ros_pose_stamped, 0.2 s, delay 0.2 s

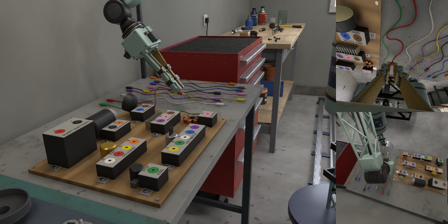R 773 -52 91, -53 34 -78, -54 -84 0, 11. Base. Camera 1008 1030 397, -17 -92 -34, -98 20 -5
pose: {position: {x: 0.7735, y: -0.0519, z: 0.0908}, orientation: {x: -0.904, y: 0.267, z: 0.322, w: 0.094}}
gripper: {position: 0.0113}
base: {forward: 0.0000, left: 0.0000, turn_left: 0.000}

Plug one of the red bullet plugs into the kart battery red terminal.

pose: {position: {x: 0.8898, y: -0.0830, z: 0.1220}, orientation: {x: -0.950, y: 0.287, z: 0.119, w: 0.038}}
gripper: {position: 0.0000}
base: {forward: 0.0000, left: -0.0001, turn_left: 0.000}
